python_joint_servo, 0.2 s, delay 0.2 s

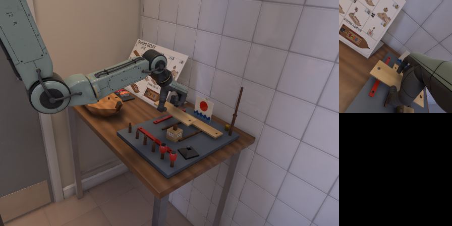R joints -13 7 100 5 -69 -7, 606 155 928, 1 1 -100, 94 33 1, 28, tips 22 23 130, 22 88 130, 8 54 76, -13 50 68. Torso joints 780. Base. Camera 230 -644 1372, 38 80 -46, 92 -37 10
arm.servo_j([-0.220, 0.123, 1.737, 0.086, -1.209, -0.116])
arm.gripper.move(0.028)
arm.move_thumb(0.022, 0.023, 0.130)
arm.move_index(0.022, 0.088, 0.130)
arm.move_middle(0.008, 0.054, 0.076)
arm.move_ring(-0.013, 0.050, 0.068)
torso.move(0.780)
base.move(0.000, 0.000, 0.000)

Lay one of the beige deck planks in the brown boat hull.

arm.servo_j([-0.238, 0.180, 1.983, 0.062, -1.519, -0.070])
arm.gripper.move(0.013)
arm.move_thumb(0.022, 0.032, 0.127)
arm.move_index(0.023, 0.081, 0.128)
arm.move_ring(-0.013, 0.052, 0.068)
